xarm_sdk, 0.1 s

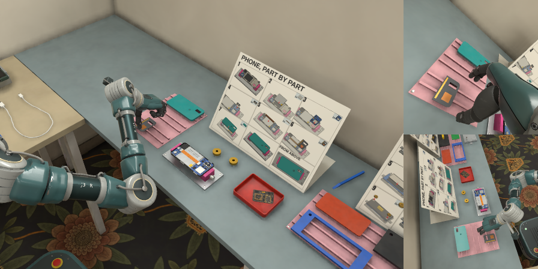R 587 -77 883, 1 0 -100, 100 -8 1, 81, tips 15 -1 125, 24 95 126, 6 95 125, -10 41 66, -22 39 60. Base. Camera -52 -857 1798, 54 46 -71, 65 -76 0
arm.set_servo_cartesian([587.4, -77.3, 883.0, 179.2, 0.1, 85.2])
arm.set_gripper_position(718)
arm.move_thumb(15.0, -1.1, 124.5)
arm.move_index(23.8, 95.1, 125.5)
arm.move_middle(6.3, 94.9, 125.3)
arm.move_ring(-10.2, 40.7, 66.2)
arm.move_little(-21.6, 38.7, 59.6)
base.move(0.0, 0.0, 0.0)

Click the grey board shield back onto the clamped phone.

arm.set_servo_cartesian([591.8, -49.3, 867.2, 179.0, 0.0, 85.3])
arm.set_gripper_position(720)
arm.move_thumb(15.1, -1.4, 124.5)
arm.move_index(23.6, 94.9, 125.6)
arm.move_middle(6.3, 95.0, 126.0)
arm.move_ring(-10.4, 39.9, 66.0)
arm.move_little(-21.3, 38.6, 59.5)
base.move(-0.1, 0.0, 0.0)
